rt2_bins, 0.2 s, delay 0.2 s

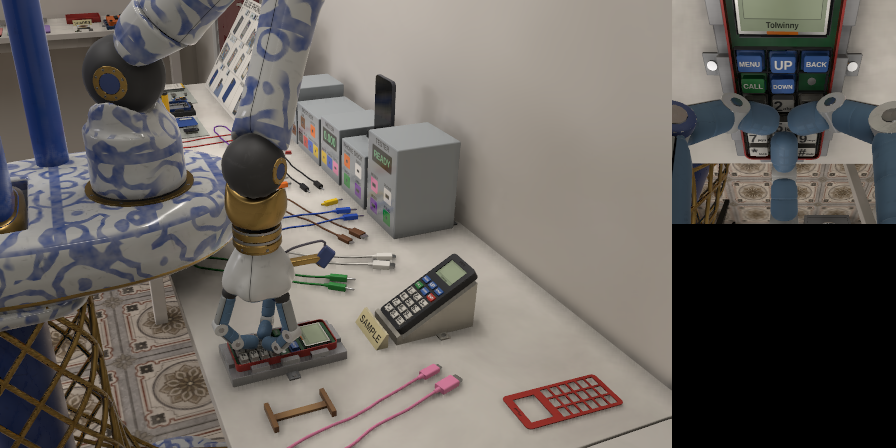R 162 -279 28, -1 0 -100, -50 -87 1, 8, tips 0 -12 132, 10 6 133, -11 6 133. Base. Camera -22 -981 567, 34 83 -45, 93 -38 0

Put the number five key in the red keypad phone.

0 128 128 128 128 128 128 244 128 121 132 136 133 133 119 133 134 128 128 128
